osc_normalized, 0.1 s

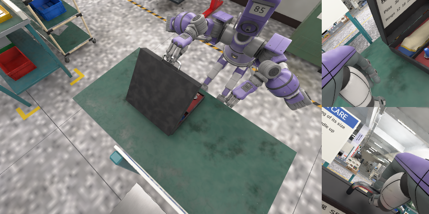R 643 -145 369, 69 -1 -72, 72 -1 69, 0, tips 14 42 123, 22 50 125, 4 50 124, -13 46 121. L 519 168 193, 14 -4 -99, -96 25 -14, 26, tips 15 -26 124, 21 -67 125, 4 -67 125, -13 -68 122. Base. Camera 1065 151 919, -34 -30 -89, -65 76 -1

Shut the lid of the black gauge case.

[0.047, -0.001, 0.002, 0.000, 0.000, 0.000, 1.00, 0.000, 0.000, 0.000, 0.000, 0.000, 0.000, 0.000, 0.000, 0.000, 0.000, 0.000, 0.000, 0.000, 0.000, 0.000, 0.000, 0.000, 0.000, 0.45, 0.000, 0.000, 0.000, 0.000, 0.000, 0.000, 0.000, 0.000, 0.000, 0.000, 0.000, 0.000, -0.046, 0.000, 0.002]
